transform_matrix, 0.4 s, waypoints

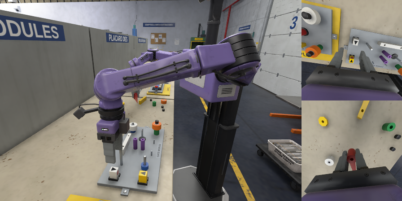R 418 -241 966, 0 -1 -100, -100 8 0, 25. L 611 346 992, 1 0 -100, -44 -90 -1, 50. Base. Camera 625 744 1307, -29 -89 -35, -95 30 2
right matrix: -0.077 -0.997 0.003 0.418 -0.997 0.077 -0.005 -0.241 0.005 -0.003 -1.000 0.966; gripper: 0.025
left matrix: 0.898 -0.440 0.010 0.611 -0.440 -0.898 0.004 0.346 0.007 -0.008 -1.000 0.992; gripper: 0.050
base: 0.000 0.000 0.000

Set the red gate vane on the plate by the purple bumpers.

right matrix: -0.239 -0.971 -0.001 0.441 -0.971 0.239 -0.007 -0.086 0.007 -0.001 -1.000 0.979; gripper: 0.000
left matrix: 0.898 -0.440 0.003 0.584 -0.440 -0.898 0.002 0.435 0.002 -0.003 -1.000 1.033
base: 0.000 0.000 -0.001
